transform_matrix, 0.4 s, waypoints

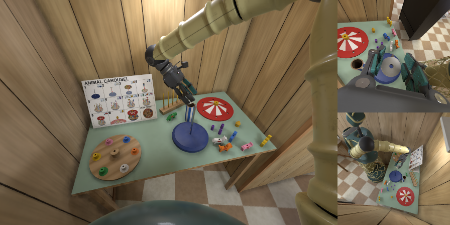R 652 -71 302, -19 -68 -71, -96 27 0, 50. Base. Head 3 43. Camera 133 4 674, 73 3 -68, 5 -100 0
matrix: -0.192 -0.963 -0.190 0.652 -0.684 0.270 -0.678 -0.071 0.704 0.000 -0.711 0.302; gripper: 0.050
base: 0.000 0.000 0.000
head: 0.047 0.749

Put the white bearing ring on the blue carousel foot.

matrix: -0.192 -0.963 -0.191 0.641 -0.684 0.270 -0.677 -0.107 0.704 0.000 -0.710 0.298; gripper: 0.040
head: 0.048 0.750
